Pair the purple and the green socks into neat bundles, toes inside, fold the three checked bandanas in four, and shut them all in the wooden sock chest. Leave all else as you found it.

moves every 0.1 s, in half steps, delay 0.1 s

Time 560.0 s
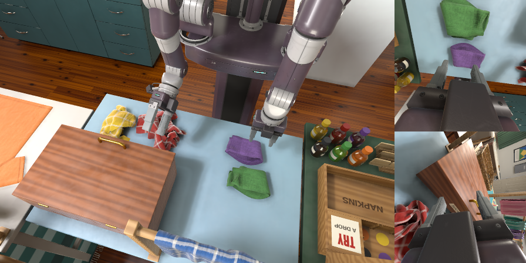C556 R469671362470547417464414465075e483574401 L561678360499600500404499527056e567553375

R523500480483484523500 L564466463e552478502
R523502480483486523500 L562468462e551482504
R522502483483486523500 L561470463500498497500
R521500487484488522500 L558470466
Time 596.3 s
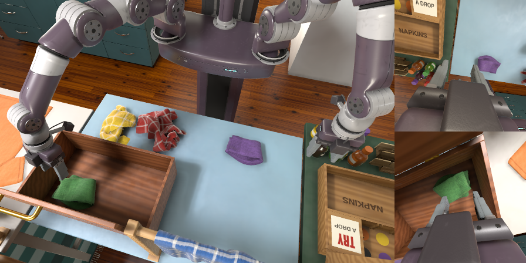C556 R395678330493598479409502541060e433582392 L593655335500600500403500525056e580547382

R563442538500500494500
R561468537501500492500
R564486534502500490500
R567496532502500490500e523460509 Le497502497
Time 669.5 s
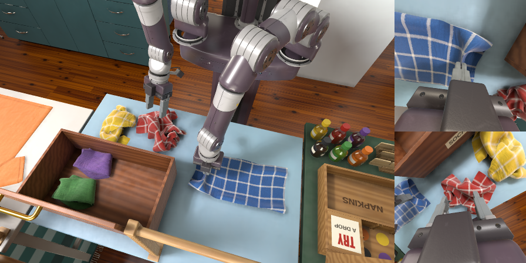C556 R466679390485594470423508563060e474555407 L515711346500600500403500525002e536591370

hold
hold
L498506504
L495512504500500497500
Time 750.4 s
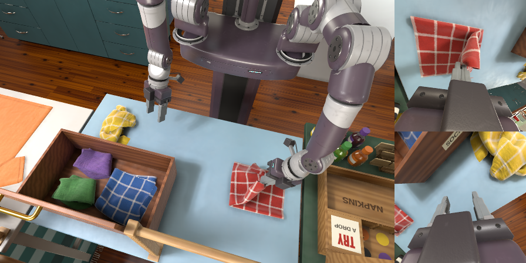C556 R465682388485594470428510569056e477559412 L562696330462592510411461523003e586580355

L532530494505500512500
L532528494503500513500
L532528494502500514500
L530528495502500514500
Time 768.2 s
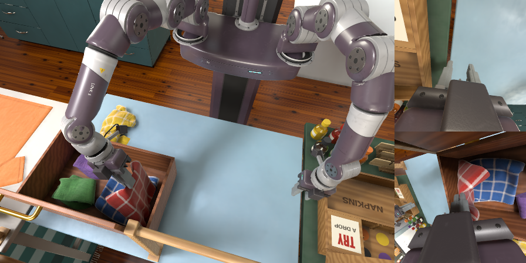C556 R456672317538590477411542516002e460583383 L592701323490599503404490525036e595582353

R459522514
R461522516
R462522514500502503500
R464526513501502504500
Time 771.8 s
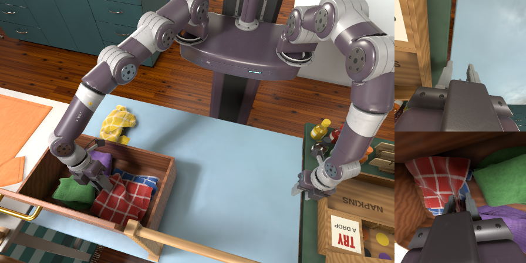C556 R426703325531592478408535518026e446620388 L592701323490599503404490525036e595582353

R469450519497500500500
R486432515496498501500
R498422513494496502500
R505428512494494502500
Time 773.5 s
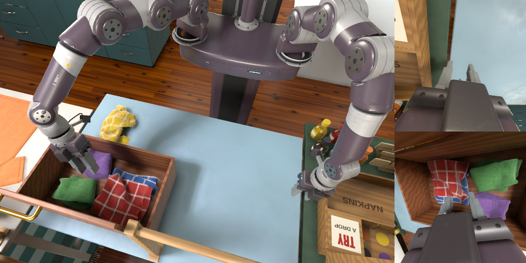C556 R422676331524591466405529509040e445583394 L592701323490599503404490525036e595582353

R509458529480498523500
R509464529481498524500
R513472536484498527500
R514480546488496529500
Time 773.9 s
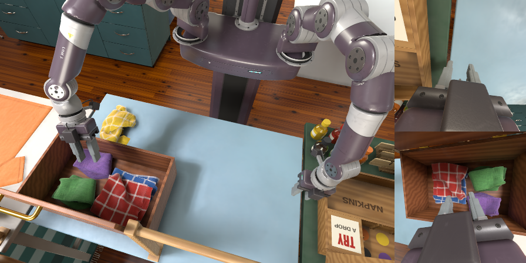C556 R424669336511588454401515505040e449570399 L592701323490599503404490525036e595582353

R517490559494490529500
R521498569499486530500
R523502573505484527500
R525504571507484526500
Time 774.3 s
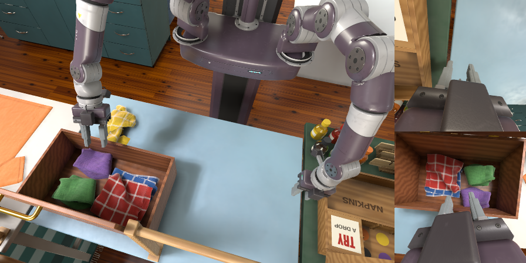C556 R427668351494587450401491496040e457559408 L592701323490599503404490525036e595582353

R522504568508482525500
R520506565511482525500
R517510559513482524500
R513514552516480521500
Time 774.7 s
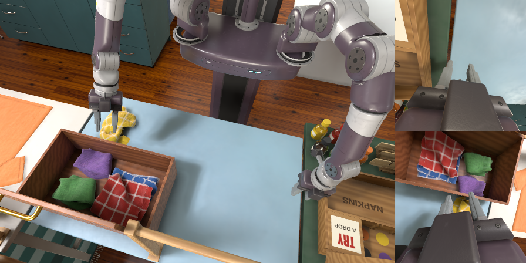C556 R431669365484588455405473483040e465559417 L592701323490599503404490525036e595582353

R512524548520480517500
R511534546522482513500
R510542542523482509500
R509548537525480505500
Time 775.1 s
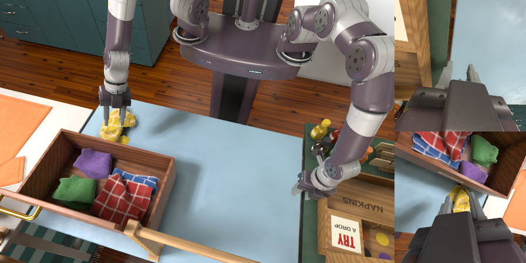C556 R433676374480592465412468465040e468562419 L592701323490599503404490525036e595582353

R509552529525480502500
R507554523526480499500
R504552517524480495500
R501550513523482490500
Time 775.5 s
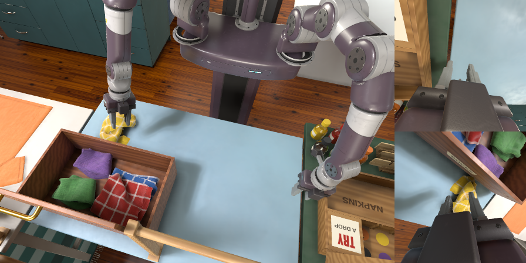C556 R435687379485597480419476447040e460567410 L592701323490599503404490525036e595582353

R498544510519486489500
R495534507513490491500
R494528505512492492500
R497524505510492494500
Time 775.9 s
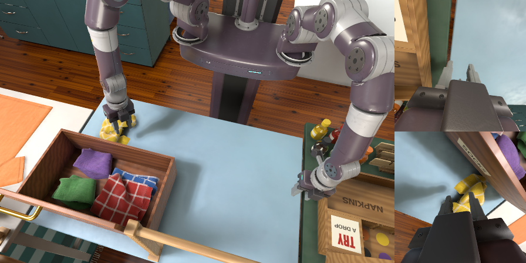C556 R434696381493599491423489438040e449571399 L592701323490599503404490525036e595582353

R498520504508494493500
R496508498505496496500e496514498 Le499502498
Re508510506
Re512506511
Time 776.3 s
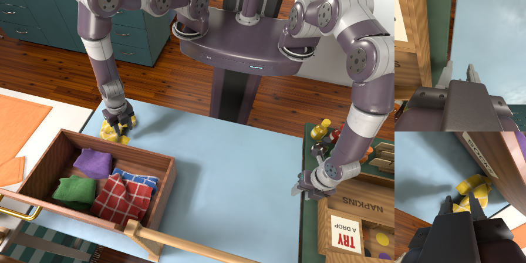C556 R434699381496600494425493435040e446573396 L592702323490599503404490525036e595582353

Re512504511
Re509506511
Re509506511
R501500502500500500500
hold
R503498503
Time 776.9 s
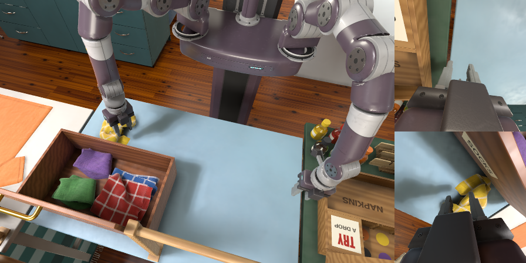C556 R434699381495600494425493435040e446573396 L592701323490599503404490525036e595582353

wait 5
R500500503
hold
hold
hold
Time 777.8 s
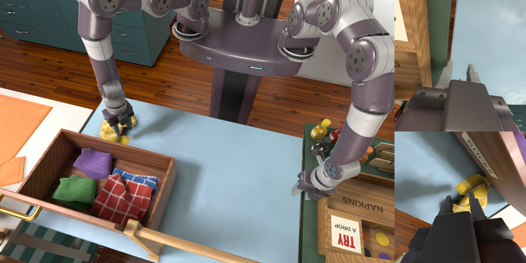C556 R434699381495600494425493435040e446573396 L592701323490599503404490525036e595582353

R501496502500500500460
R501494502
hold
hold
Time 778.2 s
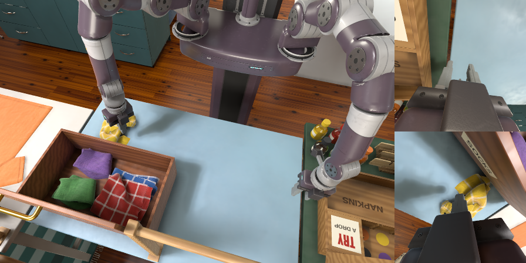C556 R434698381495600494425492435000e446572396 L592701323490599503404490525036e595582353

R501500504500500500500
hold
hold
R501498502
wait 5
R503500503501500502540
R503502503503500503500
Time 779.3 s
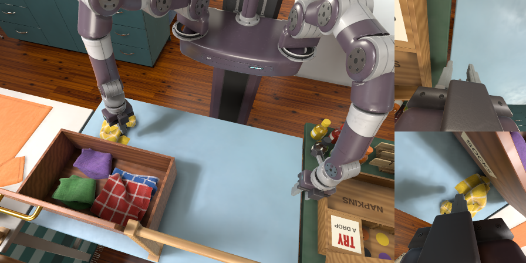C556 R433698381495600494425492435015e446572396 L592701323490599503404490525036e595582353

R501504502505502503500
R500506503508502506500
R497510503510502502500
R500516503512502495500
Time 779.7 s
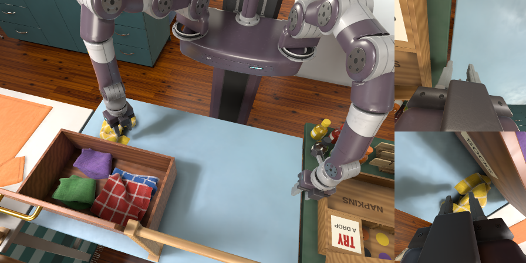C556 R433700381492600499424493435040e447573394 L592701323490599503404490525036e595582353

R500516500511500488500e496524495 Le498504501
R502516499508500485500e497526505
R507516499502500485500
R505514496498500489500
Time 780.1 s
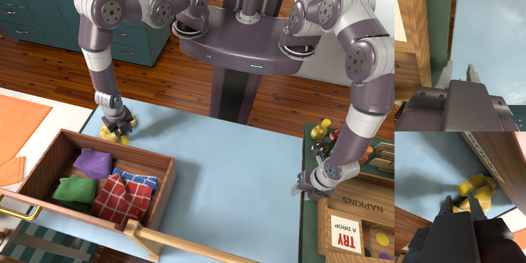C556 R433704381499600506424503435040e446579393 L592701323490599503404490525036e595582353

R503524500495500494500
R499526498493500498500
R499524498491500502500
R500520500491500505500
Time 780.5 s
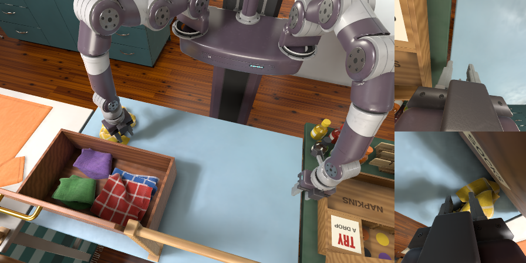C556 R433710380501600502424502435040e443584393 L592701323490599503404490525036e595582353

R501514502494500505500
R501508502495500504500
hold
R498500501
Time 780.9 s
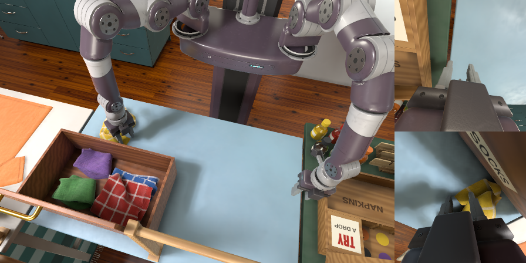C556 R433712380499600498424498435040e443586392 L592701323490599503404490525036e595582353

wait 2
R501498502
hold
R504506502500500500496
R507518499
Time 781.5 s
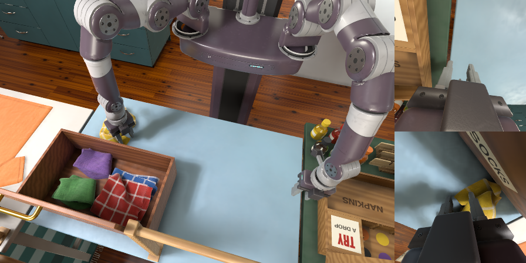C556 R433712380499600498424498435040e443587392 L592701323490599503404490525036e595582353

R509520498
R506510500
hold
hold
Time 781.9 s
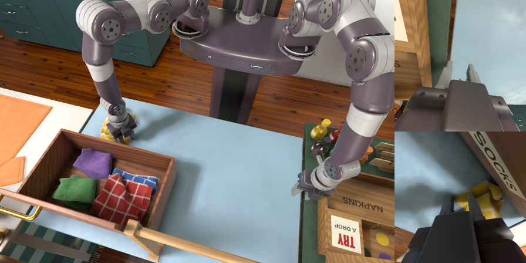C556 R434715380498600498424498435036e443589391 L592701323490599503404490525036e595582353

hold
hold
R499502498500500500464
R495502497
R493502495
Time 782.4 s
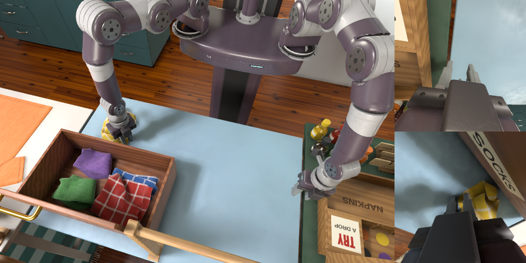C556 R433715379498600498424497435000e443589391 L592701323490599503404490525036e595582353

R492502497502500499500
R490502495
R489502494
hold
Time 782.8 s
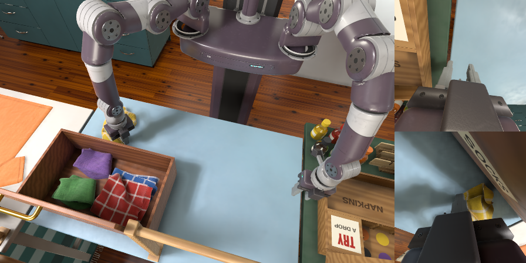C556 R431715378498600499424498435000e443590391 L593701323490599503404490525036e595582353

hold
hold
R503490503
R505482503
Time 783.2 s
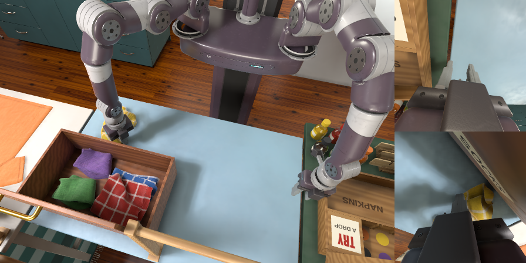C556 R431714378499600499424498435000e443589391 L592701323490599503404490525036e595582353

R503484503
R503492503
hold
hold
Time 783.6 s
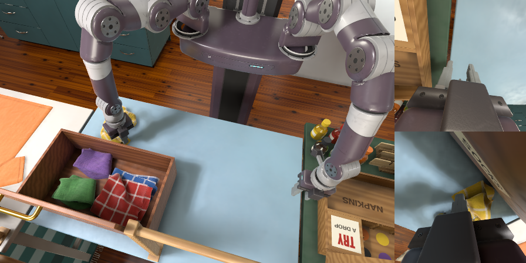C556 R432713378499600499424498435000e443587392 L592701323490599503404490525036e595582353

hold
hold
R500498500
hold
R498498501
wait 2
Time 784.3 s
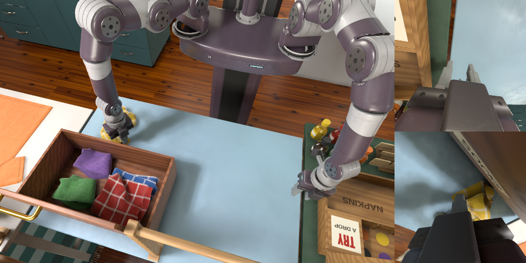C556 R431712378499600499424498435000e443587392 L592701323490599503404490525036e595582353

hold
R508490503500500500540
R517480507
R523470509502500499500
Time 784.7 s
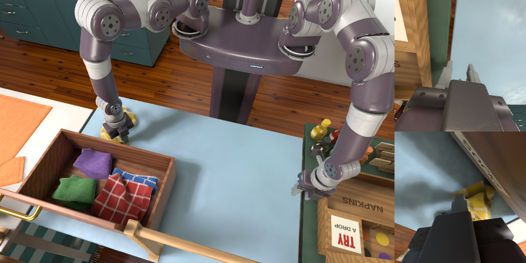C556 R433711378498600499424498435030e444585392 L592701323490599503404490525036e595582353

R530466511
R528470510
R521476509500500497500
R510486505
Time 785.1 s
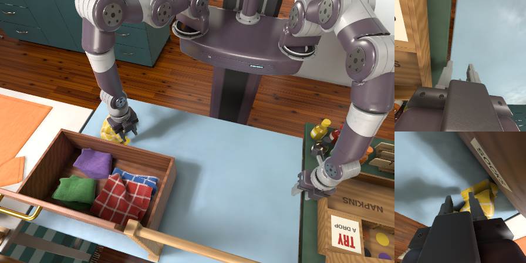C556 R438705380499600499424499435040e446580391 L592701323490599503404490525036e595582353

hold
hold
R497500500500494500496
R496502498500488500500
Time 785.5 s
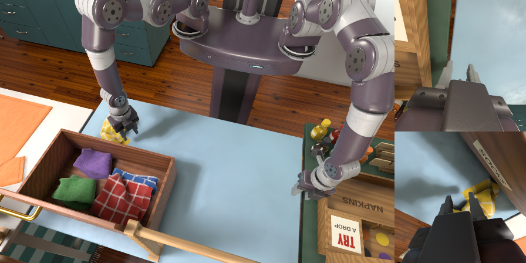C556 R438704380500600500425500434036e447578392 L592701323490599503404490525036e595582353

R492508497498480501500
R488514495498472501500
R488522495498468501500
R486526493497468503500
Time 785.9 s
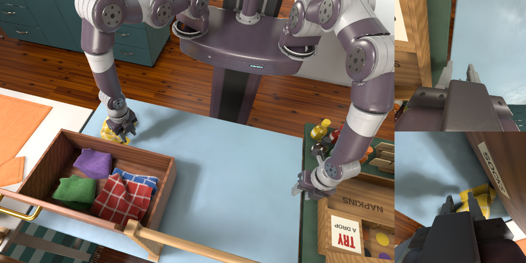C556 R436707379500600499438499421036e445582391 L592701323490599503404490525036e595582353

R489532496497474503500
R492534499497482503500
R497528500497490503500
R500516500
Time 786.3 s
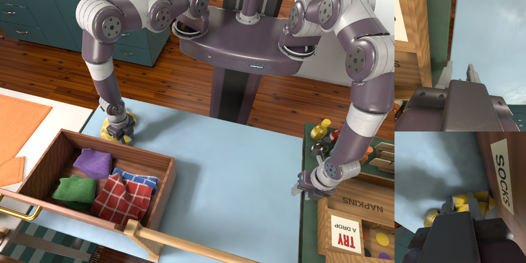C556 R434714378498600497451497413036e444588391 L592701323490599503404490525036e595582353

R501506502
hold
hold
R499502498500500500490
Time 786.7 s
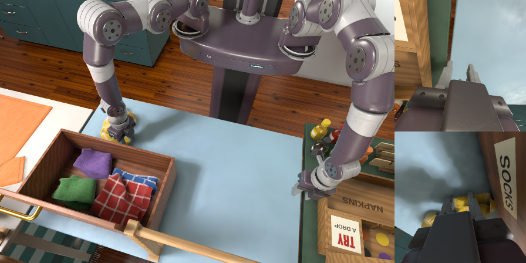C556 R434715378498600497451496413036e444589391 L593701323490599503404490525036e595582353

R496502493500500500490
R494502490500500500490
R494500490500500500490
R492500488498500501490
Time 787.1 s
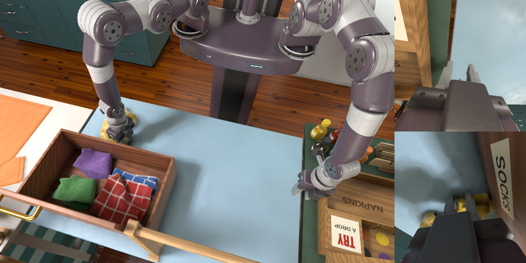C556 R433715376498600497451497413016e444590390 L592701323490599503404490525036e595582353

R495502491498502501492
R496502495500502500493
R500502500499500498495
hold
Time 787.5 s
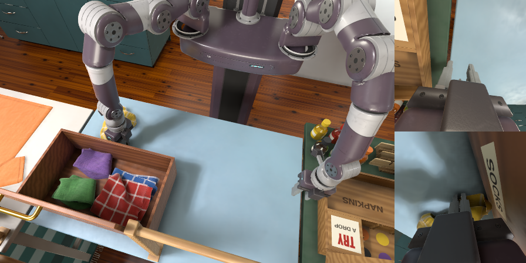C556 R432715374498600497451496413002e444590390 L593701323490599503404490525036e595582353

R500502503500500500500
hold
hold
hold
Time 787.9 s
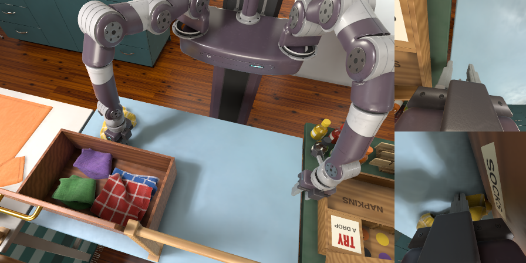C556 R432715374498600497451496413002e444590390 L593701323490599503404490525036e595582353

hold
R504492502502502499500 L500498503500500500504
R511478504
R518456506503504497500
R525438507503506497500 L501498502
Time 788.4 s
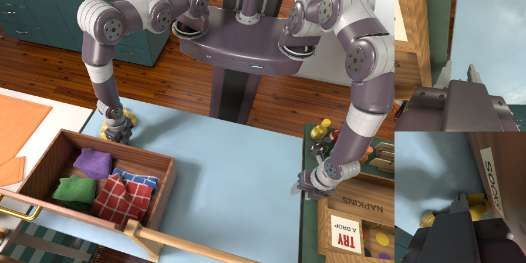C556 R434711375499600498449498414002e445585390 L592701323490599503404490525040e595582353

R531426508503504497500
R532420506503502497500
R531418505
R528420505500500500500
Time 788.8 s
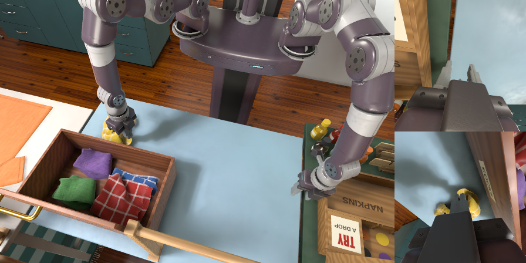C556 R440695376500600499448499415002e451570392 L592701323490599503404490525040e595582353

R528420505
R528420505498498501500
R531420502
R531420499498498501500
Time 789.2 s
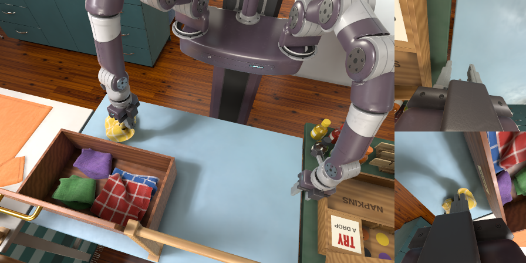C556 R446678376498600498448497414002e460554397 L592701323490599503404490525040e595582353

R533420495497498500500
R534422494496496501500
R537422491494494502500
R539424490494490502500
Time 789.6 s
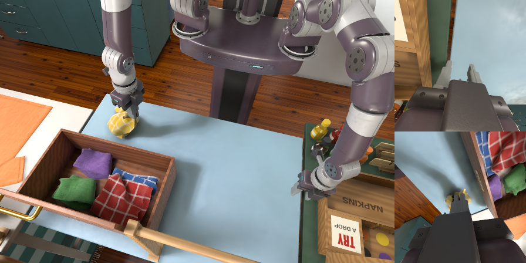C556 R453662375496600494451493413002e470542405 L592701323490599503404490525040e595582353

R540426489493488504500
R542426487490486504500
R545426488490484504500
R546428486490484504500
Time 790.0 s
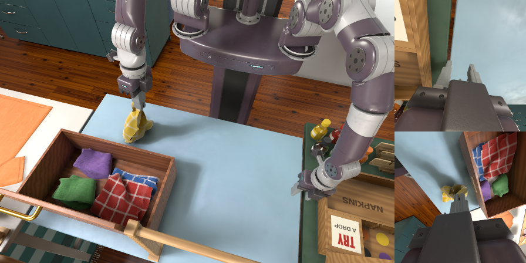C556 R462646372494599487460486409002e481532416 L592701323490599503404490525040e595582353

R546428486488484505500
R544434486490484504500
R527458492493490501500 Le498506507
R510484496e505494509
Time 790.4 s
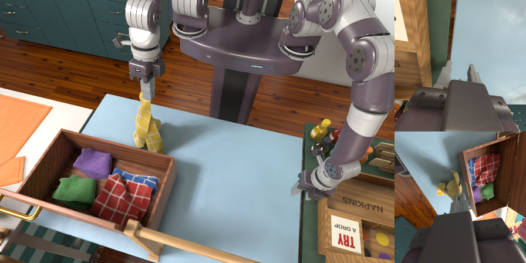C556 R470634369493598480469479407002e488527425 L593701323490599503404490525040e595582353

R500496500 Le499512520
Re496490490
L500500503e498520528
R514476498496494501500e508484509 L497492497496500498500
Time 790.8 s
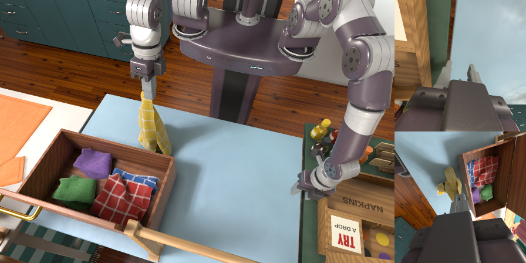C556 R470633369493598479469478407002e489527428 L592701322490599503404490525040e595584357

R536452493491488502500 L494494500492498497500e491500521
R548432485487484503500 L488482492483498496500
R551434482487482503500 L483482493479500494500
R550432478486480502500 L481474490478500493500
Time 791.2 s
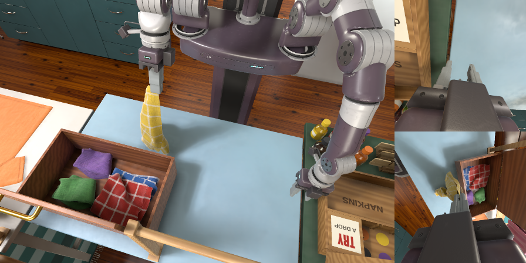C556 R479622366493596471480471407002e494525437 L590699321493600493403496525040e592582361

R550434475486480502500 L477476491478500496500
R551434474486480502500 L475476493476498497500
R553436473486480502500 L476476494476498497500
R553436470484480500500 L475474495476500497500
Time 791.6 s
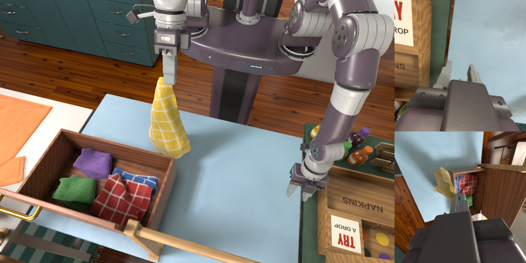C556 R490608360496592461494461408002e496524445 L586694319497597476403503524040e587576366

R553436467483482499500 L470472497476500500500
R551442464483484499500 L469470498473500502500
R548448464483486499500 L466468500471502504500
R538458467485490498500 L473470505474502504500
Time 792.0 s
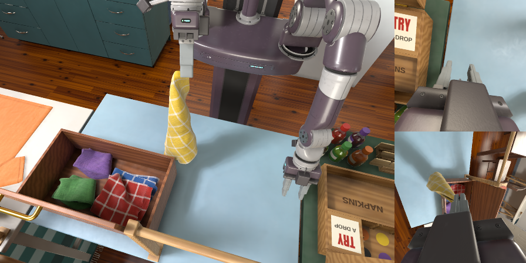C556 R499598354501588452503452412002e496524447 L580689318497592460403508524040e585576374

R526468469487494498500 L474476507478502506500
R519476470490496498500 L470480505480504507500
R518476463490496498500 L466478506480506507500
R519474452487496498500 L460472511477508510500
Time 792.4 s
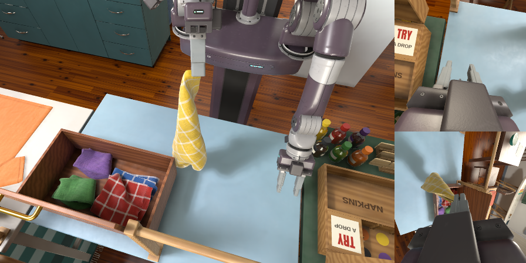C556 R505591347504584445506445417002e497524445 L575684319493583445403508524040e583577387

R518472442486496499500 L455466512473508508500
R516472439486496499500 L454464514471510509500
R510478438486498499500 L452464515472512511500
R501484441487500501500 L449468515472512511500
